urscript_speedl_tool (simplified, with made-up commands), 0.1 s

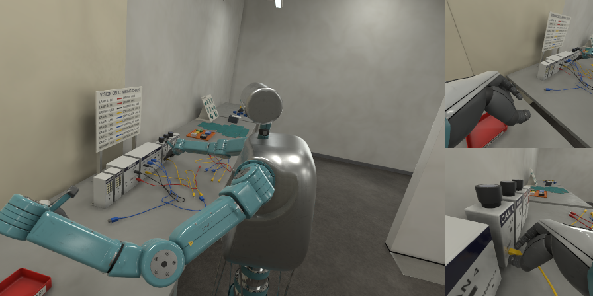R -272 646 1608, -60 78 17, 27 0 96, 8, tips 16 31 124, 16 64 125, 7 45 65. L -342 462 601, 36 74 56, 84 0 -54, 16, tips 15 -25 124, 16 -68 125, 7 -43 74. Base. Camera 694, 5 31 95, 99 -14 0

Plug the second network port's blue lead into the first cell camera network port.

right: speedl(in_tool([0.000, 0.000, 0.000, 0.00, 0.00, 0.00]), a=5)
right: rq_move(220)
right: set_thumb([0.000, 0.000, 0.000])
right: set_index([0.001, -0.016, 0.007])
right: set_middle([-0.010, -0.009, 0.047])
left: speedl(in_tool([0.000, 0.000, 0.000, 0.00, 0.00, 0.00]), a=5)
left: rq_move(211)
left: set_thumb([0.000, 0.000, 0.000])
left: set_index([0.000, 0.000, 0.000])
left: set_middle([0.000, 0.000, 0.000])
set_base([0.000, 0.000, 0.00])
